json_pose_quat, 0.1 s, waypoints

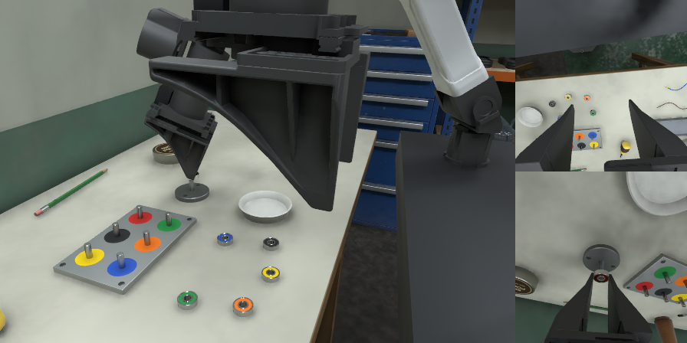R 490 -128 46, 39 12 -91, -29 96 0, 21. L 237 144 205, 2 2 -100, 4 100 2, 75. Camera 217 369 302, 28 -86 -42, -95 -31 1
{"right": {"position": [0.490, -0.128, 0.046], "rotation": [0.204, -0.144, 0.968, 0.032], "gripper": 0.021}, "left": {"position": [0.237, 0.144, 0.205], "rotation": [0.007, 0.023, 1.000, 0.008], "gripper": 0.075}}

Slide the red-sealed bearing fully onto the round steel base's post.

{"right": {"position": [0.491, -0.129, 0.046], "rotation": [0.206, -0.144, 0.967, 0.032], "gripper": 0.011}, "left": {"position": [0.238, 0.143, 0.206], "rotation": [0.007, 0.016, 1.000, 0.008]}}
